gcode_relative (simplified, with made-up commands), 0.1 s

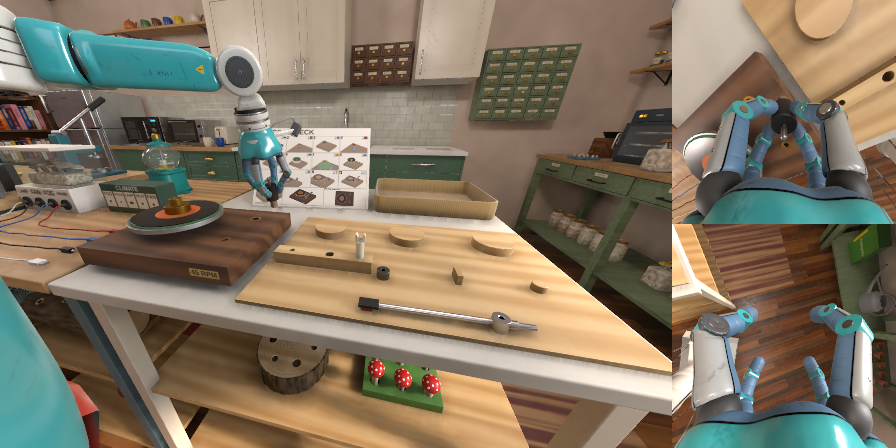R 440 -390 321, 47 -12 -87, -48 -87 -13, 76, tips 0 -45 123, 44 0 123, 0 44 123, -45 0 123. L 425 484 144, 21 10 -97, 57 -82 4, 23, tips 0 18 123, 18 0 123, 0 -18 123, -18 0 123. Base. Head 40 23. Camera 147 60 267, 70 59 -39, 65 -76 0

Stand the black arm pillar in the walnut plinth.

T1 G91 G1 X0.0 Y0.0 Z0.0 A0.0 B0.0 C0.0 S75.5
T2 G91 G1 X-4.6 Y17.3 Z0.7 A-1.4 B2.3 C2.8 S8.2
